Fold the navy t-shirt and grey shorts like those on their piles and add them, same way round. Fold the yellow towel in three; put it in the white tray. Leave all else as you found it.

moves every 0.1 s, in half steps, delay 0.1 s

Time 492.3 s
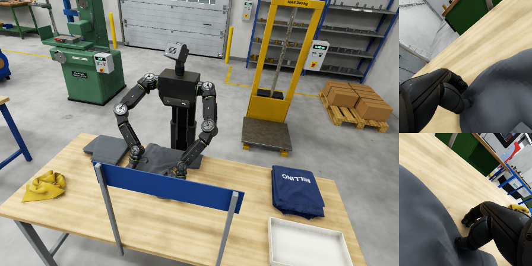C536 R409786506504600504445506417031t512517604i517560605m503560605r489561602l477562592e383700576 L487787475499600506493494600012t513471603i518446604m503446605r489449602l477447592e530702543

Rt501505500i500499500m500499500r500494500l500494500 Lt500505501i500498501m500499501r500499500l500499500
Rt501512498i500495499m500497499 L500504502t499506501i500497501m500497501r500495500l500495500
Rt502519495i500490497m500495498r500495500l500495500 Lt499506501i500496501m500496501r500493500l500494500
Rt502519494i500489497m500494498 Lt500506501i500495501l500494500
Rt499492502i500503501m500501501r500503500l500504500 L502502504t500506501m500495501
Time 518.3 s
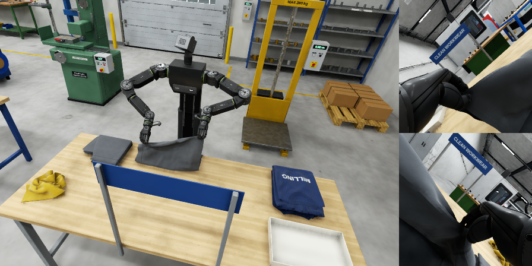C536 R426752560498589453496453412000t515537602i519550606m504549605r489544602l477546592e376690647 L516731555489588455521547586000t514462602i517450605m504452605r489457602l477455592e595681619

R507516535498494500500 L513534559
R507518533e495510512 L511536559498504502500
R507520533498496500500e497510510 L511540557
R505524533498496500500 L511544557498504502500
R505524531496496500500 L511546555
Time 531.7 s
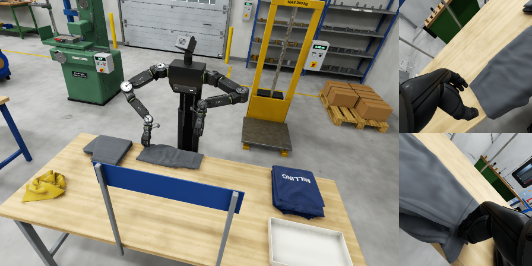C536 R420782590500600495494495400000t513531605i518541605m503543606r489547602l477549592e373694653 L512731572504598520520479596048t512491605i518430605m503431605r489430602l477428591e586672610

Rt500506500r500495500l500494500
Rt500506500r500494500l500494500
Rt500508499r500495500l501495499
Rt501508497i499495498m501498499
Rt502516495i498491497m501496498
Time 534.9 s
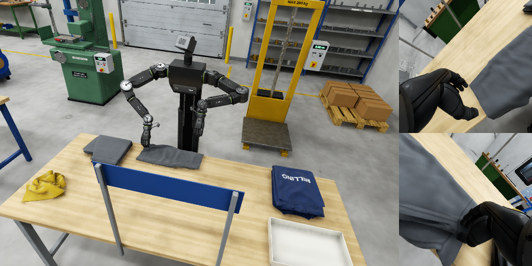C536 R420779587500600500493500400028t513520605i518560606m503561605r489561602l476560592e374691650 L512731572504598520520479596048t512491605i518430605m503431605r489430602l477428591e586672610

Rm500502500
Rr500501500
hold
R500500500
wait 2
R500506502
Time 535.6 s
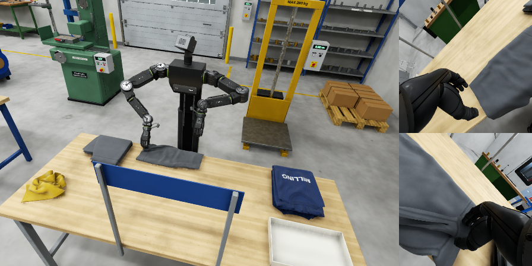C536 R420779585500600500493500400034t513516605i517563605m503563605r490563602l477565592e375691649 L512731572504598520520479596048t512491605i518430605m503431605r489430602l477428591e586672610

R500512502
R500520502502498500500
R502520502
R502516504
hold
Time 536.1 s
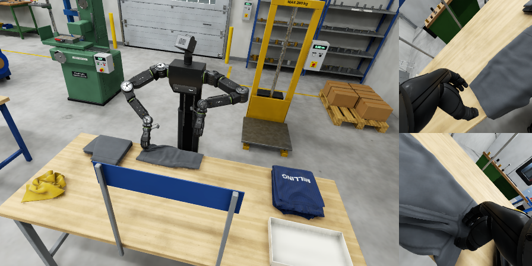C536 R420782585500600500494500400034t513516605i517563605m503563605r490563602l477565592e376693649 L512731572504598520520479596048t512491605i518430605m503431605r489430602l477428591e586672610

hold
R500500502
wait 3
R500500502
R500502502
hold
R502504502
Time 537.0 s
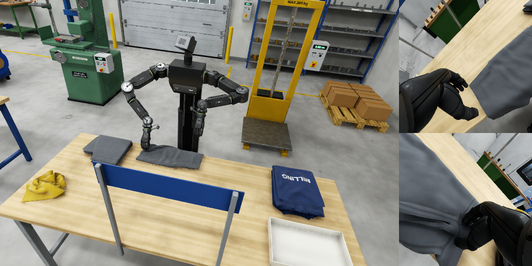C536 R420783585500600501494501400034t513516605i517563605m503563605r490563602l477565592e376694649 L512731572504598520520479596048t512491605i518430605m503431605r489430602l477428591e586672610

hold
R500504502
hold
R500504502
hold
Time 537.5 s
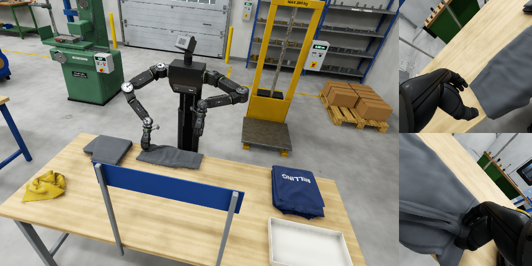C536 R420784585500600500494500400034t513516605i517563605m503563605r490563602l477565592e376694649 L512731572504598520520479596048t512491605i518430605m503431605r489430602l477428591e586672610

R500504502t500502500m500499500r500496500l500497500
Rt500509498i500497499m500497499r500494500l500494500
R500504502t501516497i500493499m500496499
Rt501518496i500491499m500495499r500497500
Rt501512497i500493499m500496499r500497500l500497500
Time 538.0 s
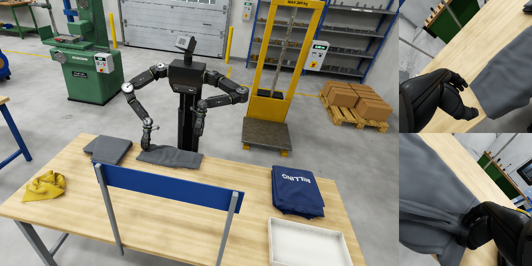C536 R420785585500600501494501400019t513527603i517558604m503559605r490558602l477559592e376695649 L512731572504598520520479596048t512491605i518430605m503431605r489430602l477428591e586672610

R500502502t500503500m500497500r500496500l500496500
R500504502t500497501i500499500r500496500l500495499
Rt499495502i500501501r500497500
R500504502t499495502r500497500l500498500
Rt499496502l500499500
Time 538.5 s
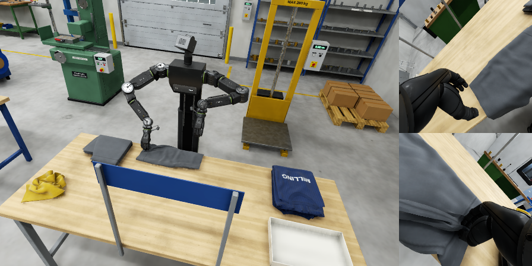C536 R420785585500600500494500400012t513530603i517554604m503555604r490552602l477554591e376695649 L512731572504598520520479596048t512491605i518430605m503431605r489430602l477428591e586672610

R500502502t500497501m500499501r500498500l500498500
hold
Rt500498500i500502501l500499500
Rt500497500i500503501m500501500r500503500l500503500
Rt500495500i500504501m500503500r500506500l500507500
Rt500495501r500507500l500507500
R500500502i501505501m500503501
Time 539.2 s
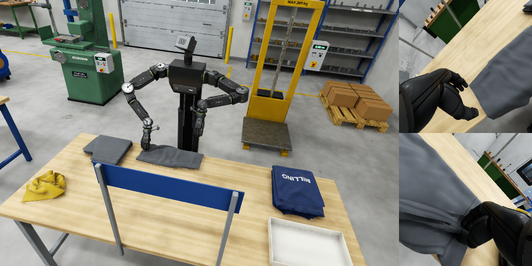C536 R420785585500600500494500400020t513523604i517554605m503556604r490556602l477558592e376695649 L512731572504598520520479596048t512491605i518430605m503431605r489430602l477428591e586672610

Rt500498500l500502500
R500502502t500504499i500501500m500501500r500495500l500496500
Rt501509498i500497500m500499500r500493500l500494500
R500502502t501514497i500494499m500498500
Rt501516495i500492498m500497499
Rt501513496m500497499l500498500
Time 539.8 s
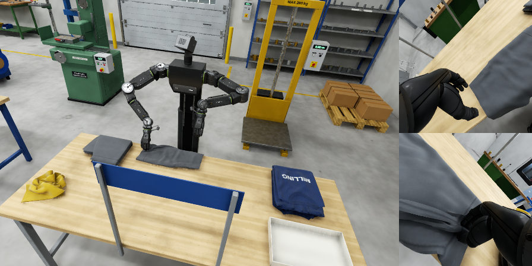C536 R420785585500600500494500400009t513532602i518552605m503555604r490552602l477554592e376695649 L512731572504598520520479596048t512491605i518430605m503431605r489430602l477428591e586672610

Ri500494498m500497499r500498500l500498500
hold
Rt501507497i499494498m500497500l500498500
Rr500498500
Ri499494498
R500502502
Rt501508497
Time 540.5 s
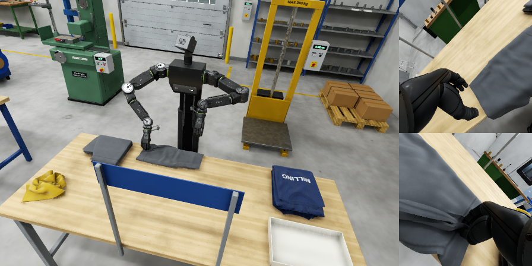C536 R420785585500600500494500400002t513536602i518550604m503552604r490548603l477549592e376695649 L512731572504598520520479596048t512491605i518430605m503431605r489430602l477428591e586672610

Ri500493498
hold
Rm500497499r500499500l500499500
hold
Ri500493498
hold
Rr500499500
Rt501509497
hold
Rm501497500l500499500
Ri500492498r500498500
Rt501509496
Rt501510496m500496499l500499500
R500500502498500500500
R502494504i499492497
R502488504494500501500m500496499r500498499
R501482506492500501500
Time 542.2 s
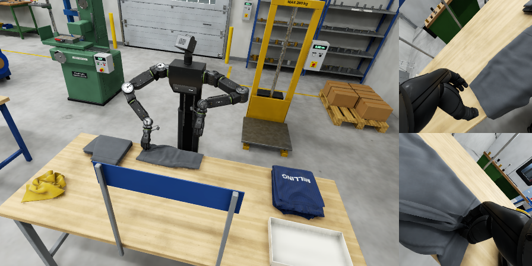C536 R420785585500600499494499400001t514536602i518549605m504551605r489547603l477548592e376695649 L512731572504598520520479596048t512491605i518430605m503431605r489430602l477428591e586672610

R501480508486500501500t501511496
R501480508484500501500l500499500 L500498502
R503484514480500500500
R504486518478500502500t501511495i499491497
R508490527474500502500
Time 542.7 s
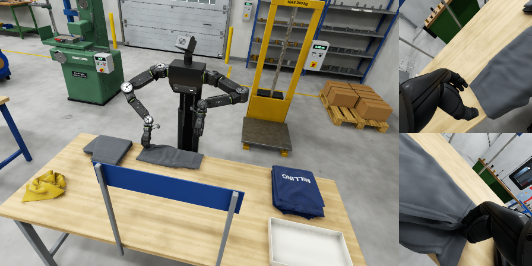C536 R421781587499599488494488401001t514536603i518550605m503550605r489546602l477547592e374697654 L512731572504598520520479596048t512491605i518430605m503431605r489430602l477428591e586672610

R509494533474500502500r500499500
R511496535472500502500m500496499
R511498537472500500500
R511500537472500500500e497526530
R509502535472500500500t501511495m500496498
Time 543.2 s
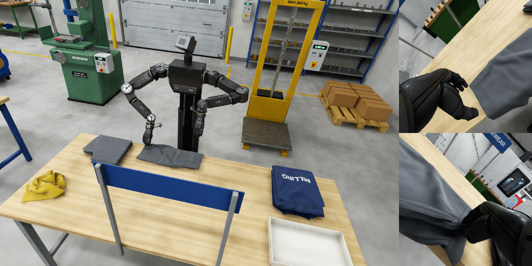C536 R422780592498596471494471405001t513537602i517550605m503550605r489545602l477547592e372702661 L512731572504598520520479596048t512491605i518430605m503431605r489430602l477428591e586672610

R509506531474500502500
R508510529476500502500
R506510525478500502500
R506510521482500500500
R505506514488500501500
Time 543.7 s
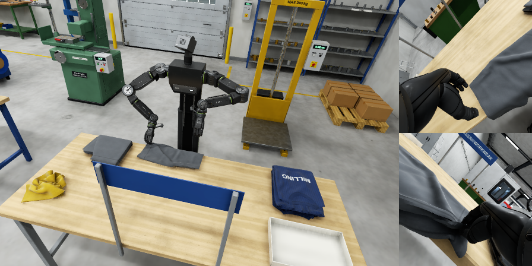C536 R424782597497590456494456411000t513537602i517550605m503549604r489545602l477547592e373707665 L512731572504598520520479596048t512491605i518430605m503431605r489430602l477428591e586672610

R503504510
hold
R502500504498500500500
hold
hold
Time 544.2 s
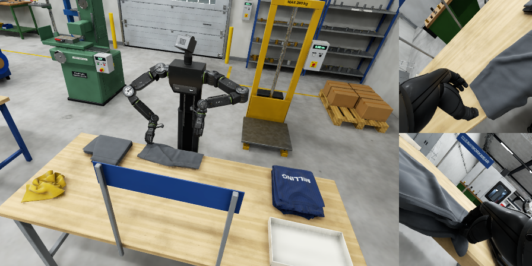C536 R424782598497588453494453412000t513537602i517550605m503549604r489545602l477547592e373708666 L512731571504598520520479596048t512491605i518430605m503431605r489430602l477428591e586672610

hold
R500498500506500501500t501509497i500491497
R500500500512500499500t500502500i500495499m500499500r500503500l500503500
R498498500520500498500t500493502i500500499m500502501r500506500l500506500
R500498500526500498500t500490502i500502500m500503501r500506500l500506500
R500496500534500497500t500485501i500509500m500509500r500508500l500509500
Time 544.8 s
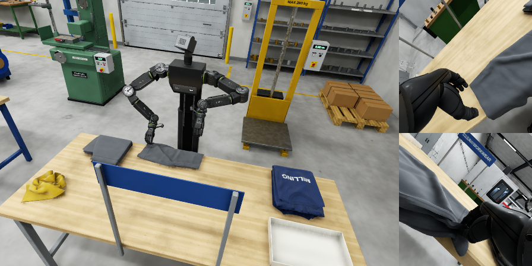C536 R424783598497591459494459409005t513533604i517550605m503550605r489549602l477551592e373707665 L512731572504598520520479596048t512491605i518430605m503431605r489430602l477428591e586672610

R500498500538500497500t500488500i500509500r500508500l500508500e494466471
R502498502540500498500t500493500i500506500r500507500l500506500
R502498502536500497500i500502500l500503500
R502498504532500499500
R502496502524500498500
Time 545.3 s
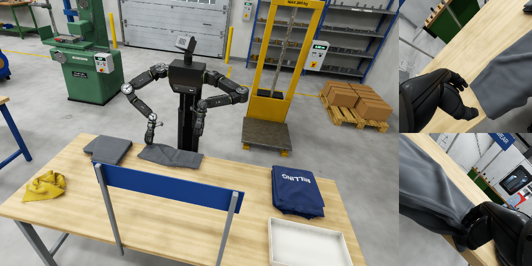C536 R424783598499598482493482402026t513520604i517559605m503558605r489559602l477560592e372701660 L512731571504598520520479596048t512491605i518430605m503431605r489430602l477428591e586672610

hold
R500498502508500499500
hold
hold
hold
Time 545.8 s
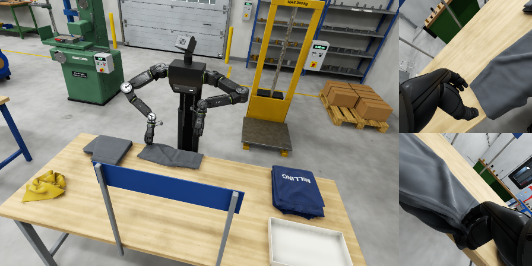C536 R424783599500600491493491401027t513519604i517559605m503558605r489559602l477560592e372699659 L512731572504598520520479596048t512491605i518430605m503431605r489430602l477428591e586672610

hold
R503500512502500500500i500501500m500501500r500501500l500501500
R506502525504500500500
R508504541508500501500l500501500
R512504551512500501500
R511502553516500499500e496494504
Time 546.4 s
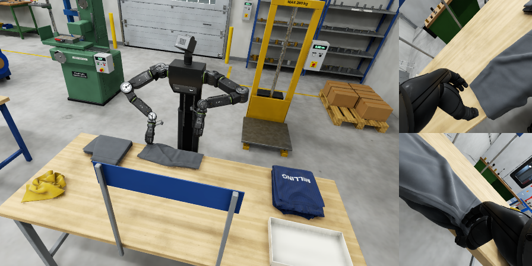C536 R425783604500600495493495400028t513520604i518560605m503560605r489560602l477561592e371699660 L512731572504598520520479596048t512491605i518430605m503431605r489430602l477428591e586672610

R510500549516500499500t500497500i500502500m500502500r500502500l500502500e496490500
R505490533
R502480520t500498500i500501500l500502500
R497460510
R494442503498500500500t500497500i500503500m500503500r500503500l500503500
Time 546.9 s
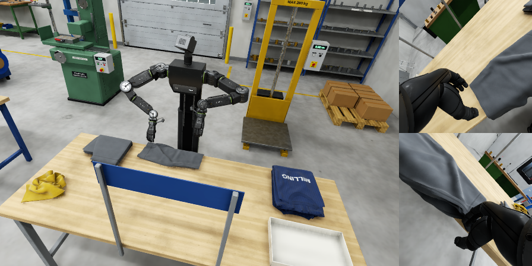C536 R426781610500600502493502400032t513517604i518562605m503562605r489562602l477564592e370697661 L512731571504598520520479596048t512491605i518430605m503431605r489430602l477428591e586672610

R492432501t500494500i500506500m500506500r500506500l500506500
R492432499500498500500
R490436497502498500500
R488438495504498500500e486458505
R489440493506498501500
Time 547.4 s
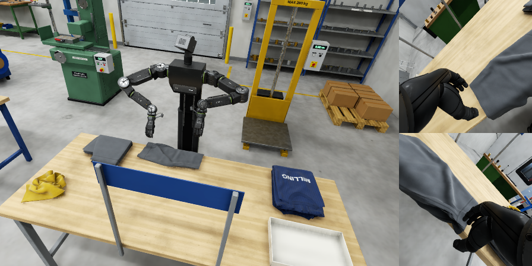C536 R425769610500600502494502400043t513511604i518567605m503567605r489568602l477569592e366690664 L512731572504598520520479596048t512491605i518430605m503431605r489430602l477428591e586672610

R489440491508498501500
R487440489508498501500
R487440489508498499500
R483440486508500499500
R483442484
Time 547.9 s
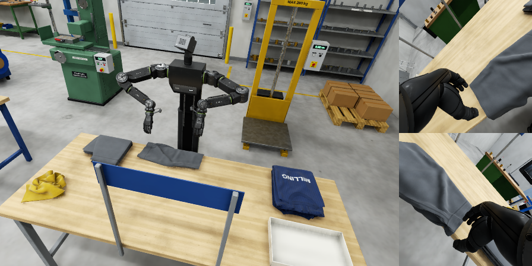C536 R422757607500600507495507400044t513511604i518567605m503567605r489568602l477569592e363682666 L512731572504598520520479596048t512491605i518430605m503431605r489430602l477428591e586672610

R483442482508498501500
R482442480508498501500
R482442478508498501500
R480442476506498499500e496462502
R478444476506498499500
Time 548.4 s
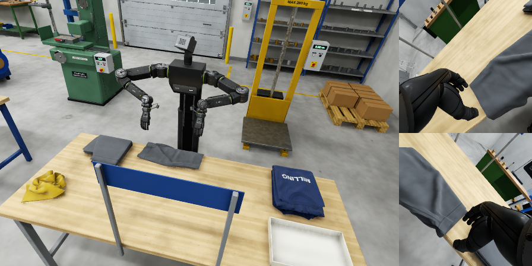C536 R418746603500599512496512401044t513511604i518567605m503567605r489568602l477569592e362676667 L512731571504598520520479596048t512491605i518430605m503431605r489430602l477428591e586672610

R478444474506498499500
R478448476508500501500
R480452476506500501500
R484460480506500501500
R487470485
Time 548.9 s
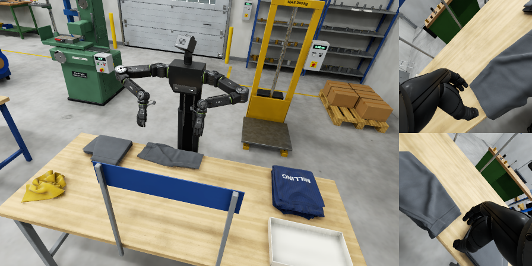C536 R414736599500599516497516401044t513511604i518567605m503567605r489568602l477569592e362670667 L512731572504598520520479596048t512491605i518430605m503431605r489430602l477428591e586672610

R493480491
hold
hold
hold
hold
hold
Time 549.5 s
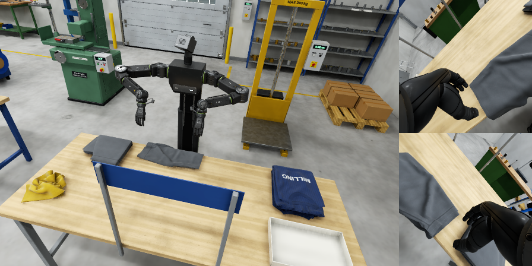C536 R413734597500599517497517402044t513511604i518567605m503567605r489568602l477569592e362669667 L512731572504598520520479596048t512491605i518430605m503431605r489430602l477428591e586672610

B501494500
B502483500
R496500502 B503470500
B505459500
B506450500
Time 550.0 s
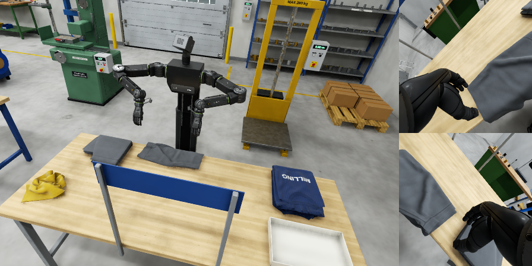C536 R403734598500599517497517402044t513511604i518567605m503567605r489568602l477569592e351670668 L502731572504598520520479596048t512491605i518430605m503431605r489430602l477428591e575672611

B507442500
B507438500
B507436500
B507438500
B507442500
